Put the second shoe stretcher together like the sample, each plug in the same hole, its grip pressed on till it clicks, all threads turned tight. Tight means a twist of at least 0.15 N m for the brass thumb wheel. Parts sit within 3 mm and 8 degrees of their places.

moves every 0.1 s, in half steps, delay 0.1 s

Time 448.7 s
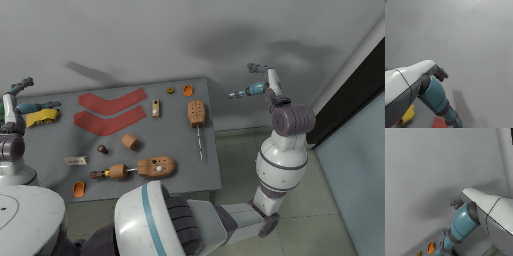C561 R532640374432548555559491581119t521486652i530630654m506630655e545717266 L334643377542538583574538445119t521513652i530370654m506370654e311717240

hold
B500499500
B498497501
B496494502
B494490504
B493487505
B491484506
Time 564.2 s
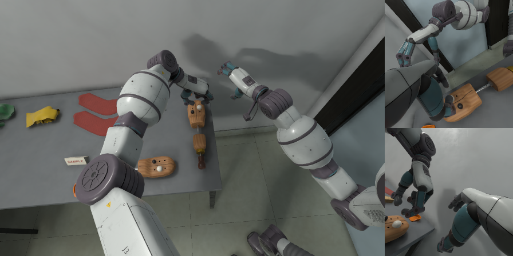C561 R522667395467577555461436566100t521497653i530618655m506618654e620689270 L486677377501600503400501494014t524466633i526419636m509445588e430613268

L476444429530500485500t500510501i499490499
L481454443524500488500t500508502i499492501
L485468462516500490500t500504501
L493484479509502494500
L497494491
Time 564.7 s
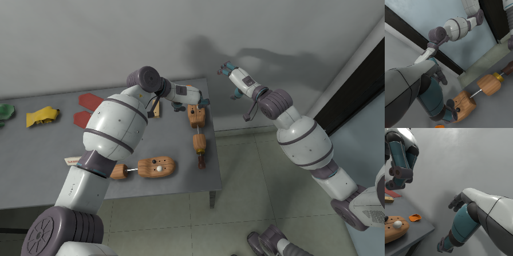C561 R522667394467577555461436566100t521497653i530618655m506618654e620689270 L482665364508597525401510495030t524477635i524407636m508445593e417616249

hold
L500500500
hold
hold
hold
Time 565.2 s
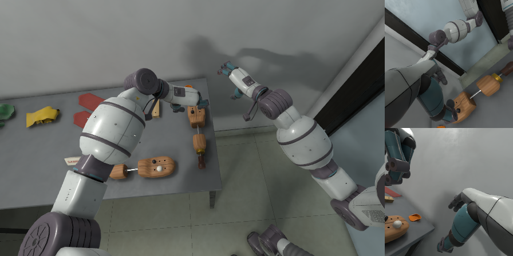C561 R522667395467577555461436566100t521497653i530618655m506618654e620689270 L482664363510596526401511496031t524477635i524407637m508445593e416616247

hold
hold
hold
hold
hold
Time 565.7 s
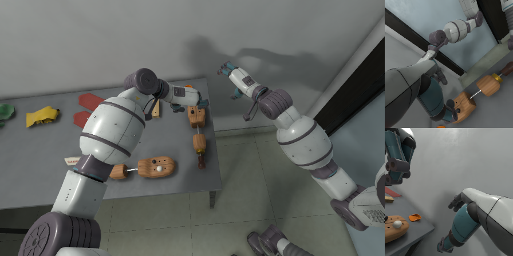C561 R522667395467577555461436566100t521497653i530618655m506618654e620689270 L482664363510596526401511496031t524477635i524407637m508445593e416616247

done
